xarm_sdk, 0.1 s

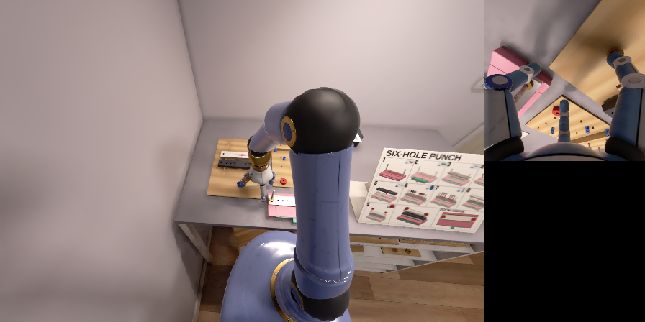R 402 106 36, -4 -11 -99, 99 16 -5, 103, tips 0 -50 147, 68 37 146, -44 25 147. Base. Head 5 52. Camera 15 157 703, 62 5 -78, 8 -100 0
arm.set_servo_cartesian([402.0, 105.9, 35.9, -176.9, 6.1, 99.6])
arm.set_gripper_position(615)
arm.move_thumb(0.0, -50.2, 146.9)
arm.move_index(68.2, 37.4, 145.9)
arm.move_middle(-43.7, 24.9, 146.6)
base.move(0.0, 0.0, 0.0)
head.move(4.5, 51.7)

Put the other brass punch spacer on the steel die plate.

arm.set_servo_cartesian([402.4, 104.4, 29.7, -178.1, 4.2, 99.5])
arm.set_gripper_position(620)
arm.move_thumb(0.0, -50.1, 146.4)
arm.move_index(68.4, 38.2, 146.1)
arm.move_middle(-43.1, 25.5, 146.1)
base.move(0.0, 0.1, 0.0)
head.move(4.5, 51.6)
